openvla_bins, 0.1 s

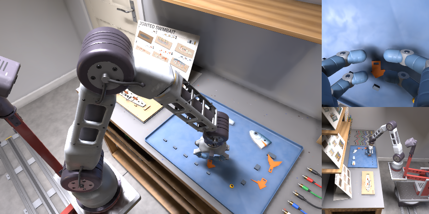R 200 188 857, 13 51 85, 97 12 -22, 23, tips 18 -19 131, 18 19 131, -18 19 131, -18 -19 131. Base. Camera 806, -9 -69 -72

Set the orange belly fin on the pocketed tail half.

128 129 129 128 128 128 46 128 128 128 128 128 128 128 128 128 128 128 128 128 128 128
